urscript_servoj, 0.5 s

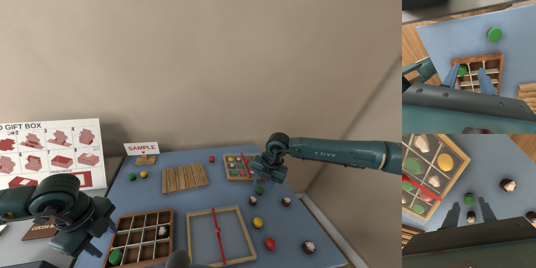R joints 90 63 -107 109 -96 74 -88, 418 -300 50, 0 0 -100, -70 -71 0, 44. L joints 91 69 -108 135 -97 75 -45, 297 231 69, -5 -8 -100, 93 -36 -2, 44. Torso joints 353. Base. Camera 117 -12 520, 83 -11 -55, -13 -99 0
servoj([1.5749, 1.0997, -1.8691, 1.9072, -1.6714, 1.2961, -1.5425]) # right
rq_move(154) # right
servoj([1.5822, 1.1988, -1.8792, 2.3617, -1.6994, 1.3079, -0.7781]) # left
rq_move(154) # left
set_torso([0.353])
set_base([0.000, 0.000, 0.0000])

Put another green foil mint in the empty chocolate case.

servoj([1.5347, 1.0851, -1.8808, 1.8839, -1.6999, 1.2539, -1.5414]) # right
